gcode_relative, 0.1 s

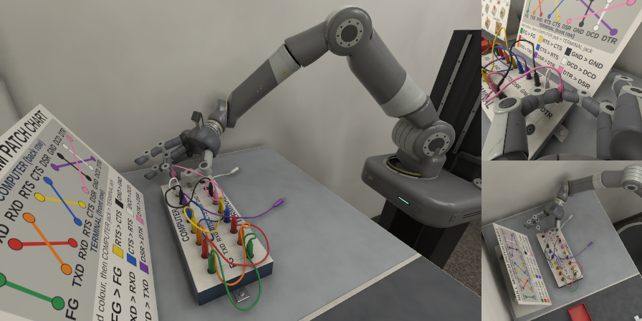R 770 -74 891, 65 67 -35, 73 -69 3, 3, tips 0 -16 158, 30 94 176, 0 10 161, -30 94 176. Base. Camera 766 480 1213, -26 -85 -46, -96 29 1

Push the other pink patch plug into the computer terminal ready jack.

G91 G1 X0.7 Y1.1 Z0.0 A0.0 B0.0 C0.0 S0.0
